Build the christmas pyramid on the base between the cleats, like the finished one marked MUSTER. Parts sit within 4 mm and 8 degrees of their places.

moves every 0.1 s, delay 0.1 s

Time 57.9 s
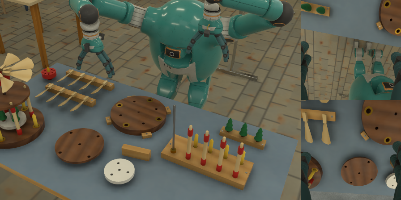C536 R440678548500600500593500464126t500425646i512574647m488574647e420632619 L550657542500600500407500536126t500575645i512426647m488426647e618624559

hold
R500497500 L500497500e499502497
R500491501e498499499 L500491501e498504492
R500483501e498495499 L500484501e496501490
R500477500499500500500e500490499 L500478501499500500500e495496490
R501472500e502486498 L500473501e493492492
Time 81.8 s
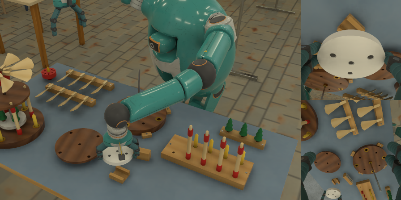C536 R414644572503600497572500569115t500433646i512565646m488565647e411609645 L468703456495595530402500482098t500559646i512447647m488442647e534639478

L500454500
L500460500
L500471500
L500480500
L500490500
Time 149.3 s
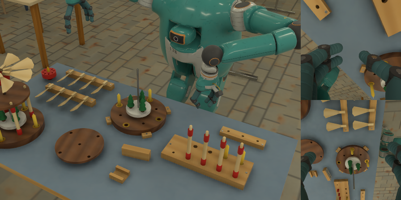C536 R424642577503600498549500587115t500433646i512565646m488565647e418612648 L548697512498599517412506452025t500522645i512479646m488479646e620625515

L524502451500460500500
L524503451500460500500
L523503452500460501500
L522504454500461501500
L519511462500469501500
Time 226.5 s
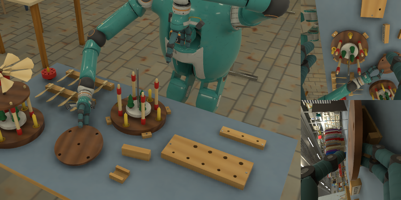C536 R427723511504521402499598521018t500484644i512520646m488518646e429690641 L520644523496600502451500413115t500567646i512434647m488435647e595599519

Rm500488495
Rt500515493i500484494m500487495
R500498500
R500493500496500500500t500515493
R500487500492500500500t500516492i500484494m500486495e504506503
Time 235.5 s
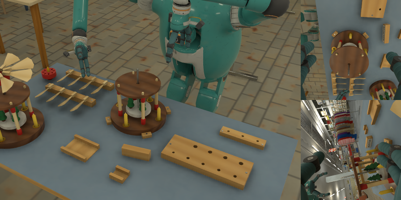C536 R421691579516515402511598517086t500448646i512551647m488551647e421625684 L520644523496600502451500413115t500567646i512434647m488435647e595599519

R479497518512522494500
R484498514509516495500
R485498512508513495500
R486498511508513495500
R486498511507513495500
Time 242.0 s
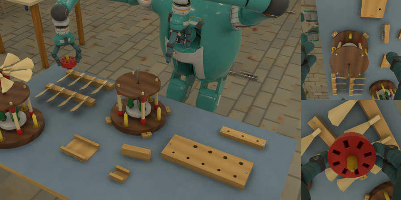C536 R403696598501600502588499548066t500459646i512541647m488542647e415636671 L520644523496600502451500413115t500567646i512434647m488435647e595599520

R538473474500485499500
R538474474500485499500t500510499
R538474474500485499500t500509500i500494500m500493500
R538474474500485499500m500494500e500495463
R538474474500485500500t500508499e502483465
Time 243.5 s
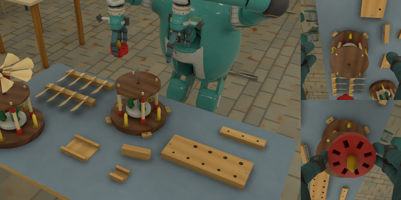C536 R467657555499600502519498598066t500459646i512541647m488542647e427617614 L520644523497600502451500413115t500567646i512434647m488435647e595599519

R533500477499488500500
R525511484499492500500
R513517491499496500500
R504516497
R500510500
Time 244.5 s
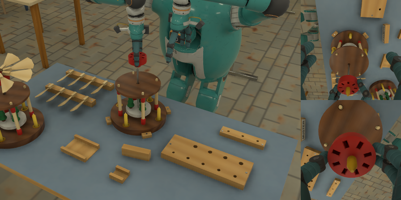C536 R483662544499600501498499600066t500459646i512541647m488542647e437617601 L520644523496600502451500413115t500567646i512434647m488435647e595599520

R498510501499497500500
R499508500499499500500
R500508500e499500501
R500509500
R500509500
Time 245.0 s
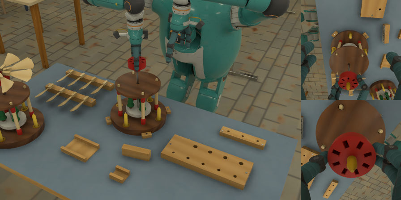C536 R482667544500600501495499600066t500459646i512541647m488542647e435619601 L520644523497600502451500413115t500567646i512434647m488435647e595599519

R500510500
R500506500
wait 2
Rt500505500i500497500m500496500
Rt500501500i500499500m500499500
Rt500498500i500501500m500502500
Rt500497500i500503500m500503500
Rt500496500i500504500m500504500
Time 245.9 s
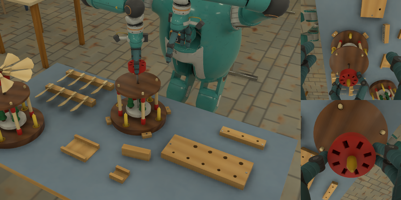C536 R482671544500600501495499600068t500457646i512542647m488543647e435621601 L520644523496600502451500413115t500567646i512434647m488435647e595599519

Rt500492500i500508500m500508500
Rt500491500i500508500
hold
hold
hold
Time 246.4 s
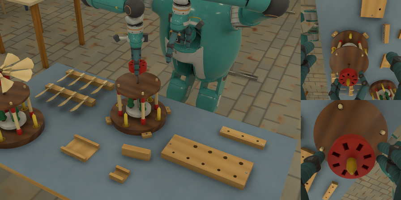C536 R482671544500600501495499600086t500448646i512550647m488551647e435621601 L520644523497600502451500413115t500567646i512434647m488435647e595599519

Ri500501500
hold
R500493500 L507504499
R500480500 L518510497
R498471503500503500500 L531517494
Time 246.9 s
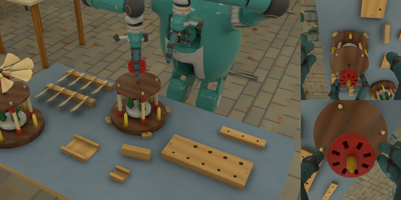C536 R482669544500600501495499600088t500447646i512552647m488551647e435621601 L521644523497600502451500413115t500567646i512434647m488435647e596599519

R494469510501508500500 L541523492
R485478521501518500500t500509500i500492500m500492500 L546526491
R475492533501529500500t500513500i500489500m500489500e479489534 L547527491
R470509539502535500500i500489500m500489500 L546527491
R472522538502537500500i500488500m500489500 L547526491
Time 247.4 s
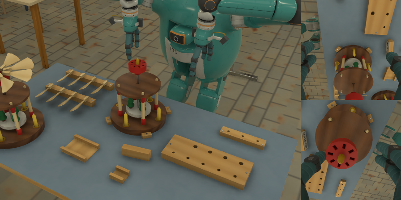C536 R476658553500600501522499598075t500453646i512546647m488546647e430614611 L542657518496600502451500413115t500567646i512434647m488435647e618607520

R475532533502537500500t500503500i500488500m500488500 L544525491
R477536530502537499500t500503500i500488500m500488500 L540522492
R478537530502536499500t500511500i500488500m500488500 L532518494
R477538530501536499500t500512500i500487500m500487500e487509540 L523513495
R477538529501536500500t500512500i500494500m500494500e490507539 L513507497
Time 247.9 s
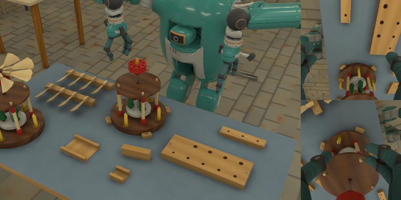C536 R462674572503600503580496560050t500463646i512529647m488529647e418620632 L565670514496600502451500413115t500567646i512434647m488435647e640613529

R477538530501536499500t500512500i500494500m500494500 L505503499
R477538530501536499500t500505499i500496499m500496499
R477538530501536499500t500511496i500489497m500488497
R478538529501535499500t500504499i500498499m500497499 L500500500
R478537529501534499500t500511497i500494498m500494498
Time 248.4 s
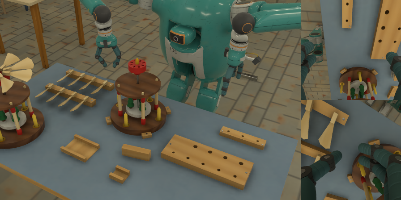C536 R449696589506600501600494495023t500478645i512518646m488518646e414625655 L569672513497600502451500413115t500567646i512434647m488435647e643614531

R482536524500529499500t500498502i500504502m500504502
R488534517500520500500m500504501
R493530509500511500500t500495502
R497523503
R499515501500501500500
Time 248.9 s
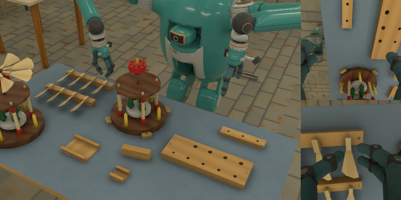C536 R441715600508600498587492452021t500480645i512519647m488518646e415629667 L569672513497600502451500413115t500567646i512434647m488435647e643614531

R500506500
hold
hold
hold
hold
R500508501500500501500e499499497
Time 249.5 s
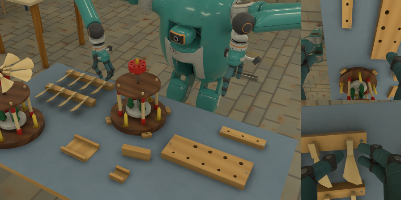C536 R441719600508600498587492451022t500480645i512519647m488519646e414630666 L569672513497600502451500413115t500567646i512434647m488435647e643614531

R500516501 Le499499500
R500516500
R500511500500500500500
R501508502
R500502500
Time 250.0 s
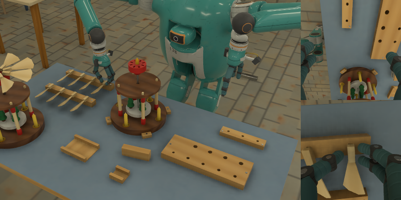C536 R441725600508600499587493451022t500480645i512519647m488519646e414632663 L569672513497600502451500413115t500567646i512434647m488435647e642614531

hold
Rt500504500i500495499m500496500
Rt500505500i500494499
Rt500505500i500494500m500496500
Rt500504500i500496500m500496500
Rt500506498i500496499m500496499
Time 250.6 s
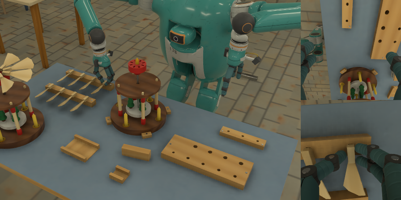C536 R441726600507600499587493451013t500485645i512514647m488515646e414632663 L569672513497600502451500413115t500567646i512434647m488435647e643614531

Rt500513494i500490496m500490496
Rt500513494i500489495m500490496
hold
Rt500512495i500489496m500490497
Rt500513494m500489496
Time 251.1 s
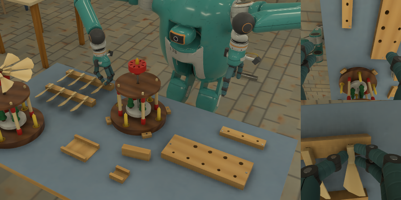C536 R441726600507600499587493451007t500488644i512512646m488512646e414632663 L569672513497600502451500413115t500567646i512434647m488435647e643614531

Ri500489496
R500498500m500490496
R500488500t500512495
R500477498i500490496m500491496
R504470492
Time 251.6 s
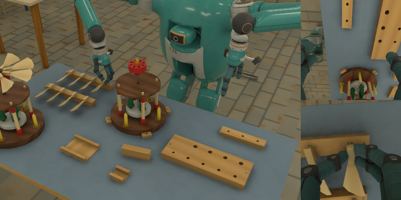C536 R441722600507600499587493451007t500488644i512512646m488512646e414631664 L569672513497600502451500413115t500567646i512434647m488435647e643614531

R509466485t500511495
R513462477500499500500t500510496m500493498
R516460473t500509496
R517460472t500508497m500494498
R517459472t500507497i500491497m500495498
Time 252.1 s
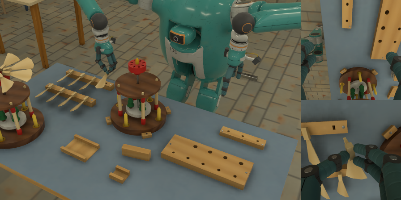C536 R447702589507600498587493452005t500489644i512512646m488510646e414626659 L569672513497600502451500413115t500567646i512434647m488435647e643614531

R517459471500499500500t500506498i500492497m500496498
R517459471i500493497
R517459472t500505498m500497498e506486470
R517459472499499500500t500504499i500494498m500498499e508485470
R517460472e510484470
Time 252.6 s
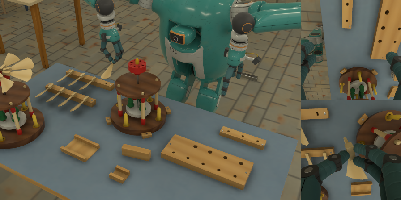C536 R457679574507600498588493453005t500489644i512512646m488511645e416620642 L569672513497600502451500413115t500567646i512434647m488435647e642614531

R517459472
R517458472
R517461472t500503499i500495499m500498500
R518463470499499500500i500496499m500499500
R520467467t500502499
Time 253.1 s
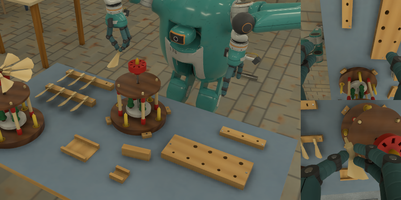C536 R466657558506600498588493453006t500488645i512512647m488511646e423612625 L569672513497600502451500413115t500567646i512434647m488435647e642614531

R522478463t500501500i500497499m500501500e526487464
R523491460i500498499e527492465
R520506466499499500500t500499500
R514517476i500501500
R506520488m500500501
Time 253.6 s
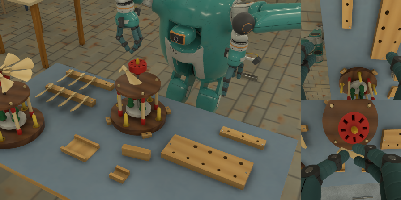C536 R477651539507600498589493455006t500488645i512510646m488512646e437608606 L569672513497600502451500413115t500567646i512434647m488435647e642614531

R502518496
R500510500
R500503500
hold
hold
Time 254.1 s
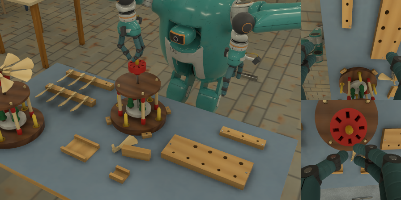C536 R478657537507600497589493455008t500487645i512512646m488512647e437611603 L569672513497600502451500413115t500567646i512434647m488435647e643614531

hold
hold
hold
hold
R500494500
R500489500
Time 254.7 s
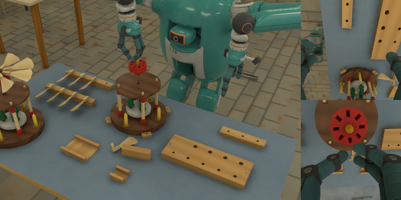C536 R478657537507600497589493455008t500487645i512512646m488512647e437611603 L569672513497600502451500413115t500567646i512434647m488435647e643614531

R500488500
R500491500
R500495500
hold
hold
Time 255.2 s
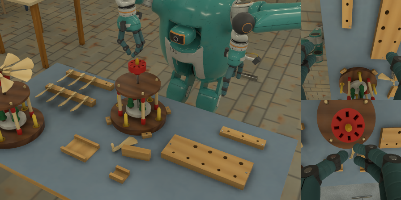C536 R478652537507600497589493455008t500487645i512512646m488512647e438609603 L569672513497600502451500413115t500567646i512434647m488435647e643614531

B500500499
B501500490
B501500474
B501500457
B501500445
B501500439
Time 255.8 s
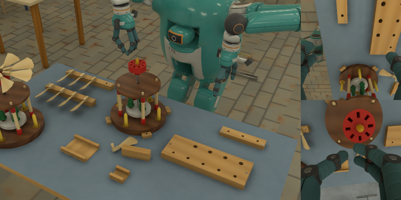C536 R471652542506600496585493448008t500487645i512512646m488512647e436609611 L560672512497600502444500417115t500567646i512434647m488435647e634614524

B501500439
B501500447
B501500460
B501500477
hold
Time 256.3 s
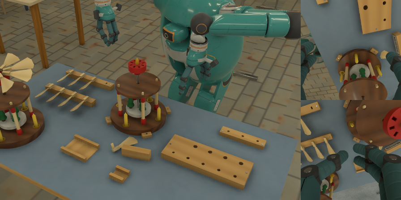C536 R453652561506600495573492432008t500487645i512512646m488512647e433609635 L533672513498600503428500430115t500567646i512434647m488435647e609614509

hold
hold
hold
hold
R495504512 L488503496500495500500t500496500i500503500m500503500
